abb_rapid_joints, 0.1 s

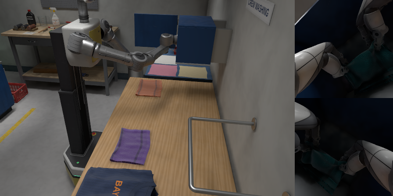R joints 73 2 -61 62 -20 -56 86, 817 218 1223, 74 18 -64, 63 11 77, 2, tips 16 37 134, 26 54 136, 5 56 136, -11 48 129. L joints 28 21 -1 95 -16 -17 35, 804 342 1223, 94 1 -34, -34 3 -94, 3, tips 16 -36 134, 25 -54 136, 8 -57 138, -11 -52 132. Torso joints 825. Base. Camera 718 -1504 1749, -13 85 -51, 99 15 1
T_ROB_R: MoveAbsJ [72.8,1.7,-60.7,61.8,-20.1,-56.5,85.6], vmax, fine, tool0;
T_ROB_R: g_MoveTo 2.1;
T_ROB_R: Set_thumb [16.3,36.7,134.2];
T_ROB_R: Set_index [25.5,53.9,135.7];
T_ROB_R: Set_middle [5.3,56.1,136.5];
T_ROB_R: Set_ring [-10.9,47.6,129.2];
T_ROB_L: MoveAbsJ [27.8,21.3,-1.5,95.1,-16.4,-17.2,34.7], vmax, fine, tool0;
T_ROB_L: g_MoveTo 3.0;
T_ROB_L: Set_thumb [16.2,-35.9,133.8];
T_ROB_L: Set_index [25.0,-53.8,135.6];
T_ROB_L: Set_middle [8.1,-56.5,137.6];
T_ROB_L: Set_ring [-11.1,-52.3,131.6];
Set_torso [825.1];
Set_base [0.0,0.0,0.0];

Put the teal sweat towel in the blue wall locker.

T_ROB_R: MoveAbsJ [71.1,2.3,-61.0,65.5,-18.9,-59.0,84.2], vmax, fine, tool0;
T_ROB_R: g_MoveTo 0.0;
T_ROB_R: Set_thumb [20.2,71.6,118.8];
T_ROB_R: Set_index [19.4,33.2,126.1];
T_ROB_R: Set_middle [5.4,44.4,130.2];
T_ROB_R: Set_ring [-10.9,47.6,129.5];
T_ROB_L: MoveAbsJ [25.4,22.0,-2.5,98.5,-16.2,-20.1,34.9], vmax, fine, tool0;
T_ROB_L: g_MoveTo 0.2;
T_ROB_L: Set_thumb [20.3,-68.6,119.4];
T_ROB_L: Set_index [19.5,-32.6,125.1];
T_ROB_L: Set_middle [5.5,-41.7,129.3];
T_ROB_L: Set_ring [-11.3,-48.1,129.4];
